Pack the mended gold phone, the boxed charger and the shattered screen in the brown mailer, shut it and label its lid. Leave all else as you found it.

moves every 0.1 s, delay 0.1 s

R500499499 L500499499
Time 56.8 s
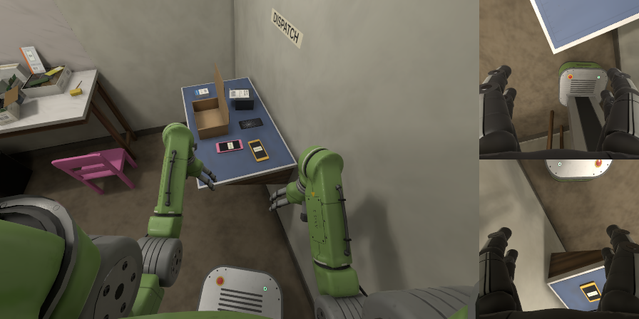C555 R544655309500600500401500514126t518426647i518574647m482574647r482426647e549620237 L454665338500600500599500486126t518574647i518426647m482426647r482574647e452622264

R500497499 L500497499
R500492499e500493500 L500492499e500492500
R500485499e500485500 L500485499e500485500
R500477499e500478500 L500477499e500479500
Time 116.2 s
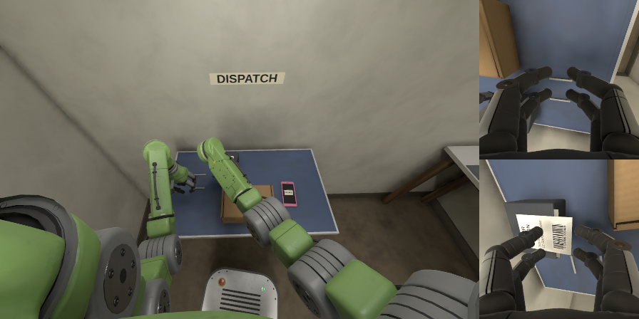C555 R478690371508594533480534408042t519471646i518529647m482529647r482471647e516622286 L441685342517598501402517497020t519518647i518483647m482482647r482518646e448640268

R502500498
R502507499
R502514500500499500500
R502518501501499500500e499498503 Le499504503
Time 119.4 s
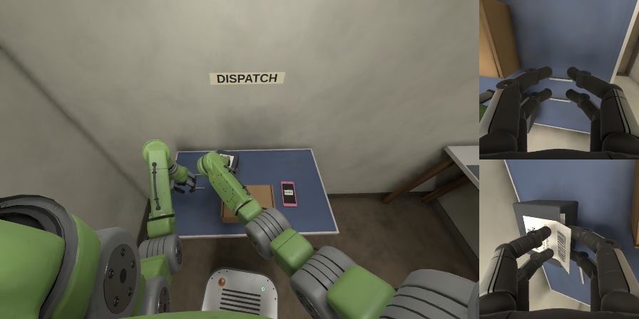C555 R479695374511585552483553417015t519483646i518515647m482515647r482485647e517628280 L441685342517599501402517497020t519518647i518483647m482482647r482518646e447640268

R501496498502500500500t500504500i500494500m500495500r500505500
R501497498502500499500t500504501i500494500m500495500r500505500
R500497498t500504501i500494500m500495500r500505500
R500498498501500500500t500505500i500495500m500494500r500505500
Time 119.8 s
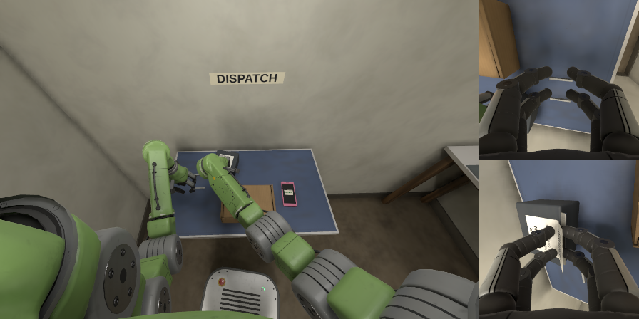C555 R479694374511584554483555418004t519488647i518509647m482509647r482491647e517629279 L441685342517599501402517497020t519518647i518483647m482482647r482518646e447640268

Rt500506500r500505500
R501498499501500500500t500502499i500498499m500498499r500502499
Rt500504498i500493497m500493497r500507497
Rt500506496i500487494m500488494r500511494
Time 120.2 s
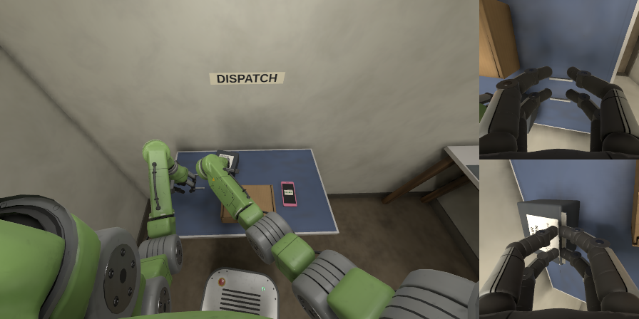C555 R479693374511583555483556419000t519492647i518506647m482507647r482493647e518629278 L441685342517599501402517497020t519518647i518483647m482482647r482518646e447640268

R501498499t500508496i500487493m500487493r500513494
R501493500t500507497i500490495m500489495r500511495
R501487501t500506498i500491496m500491496r500509496
R502478503t500505498i500492496m500492496
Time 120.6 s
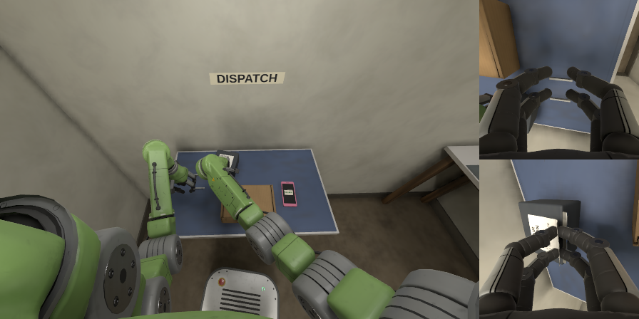C555 R479692374511583555483556419000t519492646i518504646m482505646r482494647e518629278 L441685342517599501402517497020t519518647i518483647m482482647r482518646e447640268

R502471503i500493497m500493497r500508497
R503465499t500504498
R506465492500499500500i500493497r500507497
R517475479500497500500m500493497 L502499499
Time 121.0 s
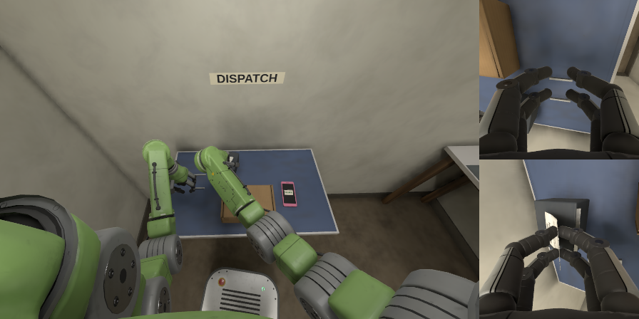C555 R480680374511583555483556419000t519492646i518505646m482506647r482494647e519628277 L441685342517598501402517497020t519518647i518483647m482482647r482518646e447640268

R527487467500495500500i500494497 L506499499500499500500
R535497458500494500500 L519500501501494501500
R538499454500493500500m500494497 L534501503501489503500
R539502452500493499500 L545503504501485503500
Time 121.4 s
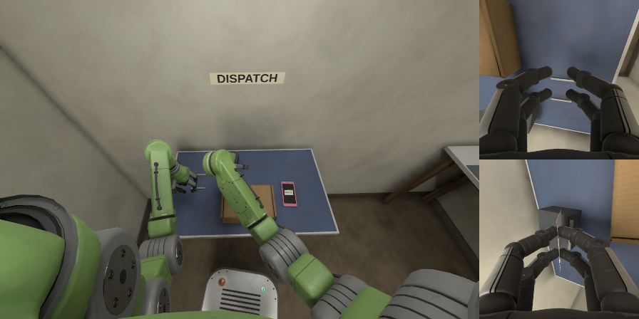C555 R490675361506583556489556418000t519492646i518505646m482506647r482493647e532636261 L446685343516599502402516492020t519518647i518483647m482482647r482519646e449641267

R539502453500493499500 L550503505502483503500
R537504454500493500500 L552504505502482503500
R533506455500494500500 L552504506502483503500
R523514458500496499500 L552504506502483503500
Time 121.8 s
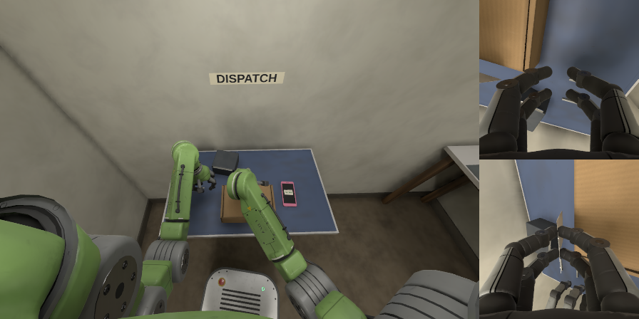C555 R505675343500583556498556417000t519492646i518505646m482506647r482494647e546641241 L466687346510599507406511469020t519518647i518483647m482482647r482519646e453641267

R513523463501498499500 L552504506503482502500
R506529470503499500500 L552503506503482502500
R502530477503500500500 L551503506502483502500
R500527483503500500500 L549505505502485502500
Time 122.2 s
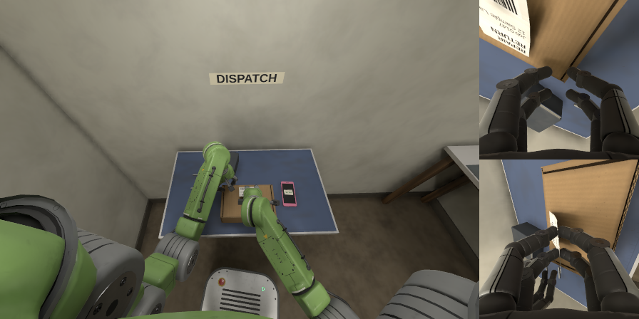C555 R510685329499581559500559419000t519492646i518505646m482506646r482494647e555642229 L487689349503599512416509447020t519518647i518483647m482482647r482519646e460640272

R500522489503500500500 L544508502501488502500
R500513494 L533511500
R499505497501500500500 L522513498501498500500
R499501498 L510513498
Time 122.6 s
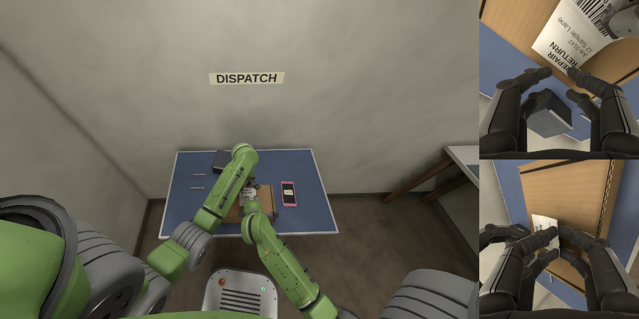C555 R510692325499579561500561421000t519492646i518505646m482506647r482494647e557643226 L503693350498599513424507435020t519518647i518483647m482482647r482519646e466638276

L503510498
L499506499500500499500
hold
L499504499
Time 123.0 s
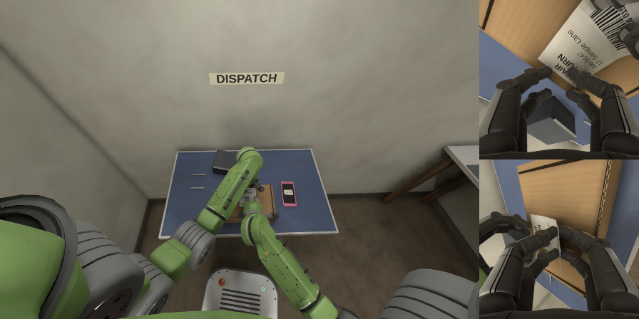C555 R510693326500579561500561421000t519492646i518505646m482506647r482494647e557643226 L505696351499599513424508435019t518517646i518483647m482482647r482519646e467638277

hold
Rt500503499i500495498m500495498r500505498 Lt500501501
Rt500501499i500498499m500498499r500502499
Rt500499500i500501500m500501500r500499500
